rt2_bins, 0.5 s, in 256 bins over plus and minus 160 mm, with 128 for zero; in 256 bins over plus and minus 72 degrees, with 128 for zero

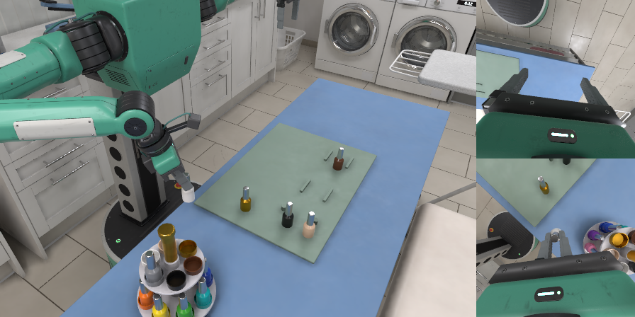R 458 -352 171, 23 30 -93, 78 -62 0, 15. L 338 421 310, 1 0 -100, 0 100 0, 110. Base. Camera 881 -823 721, -41 68 -61, 86 52 1

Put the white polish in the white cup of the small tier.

0 134 37 149 127 128 97 254 128 128 128 128 128 128 0 128 128 128
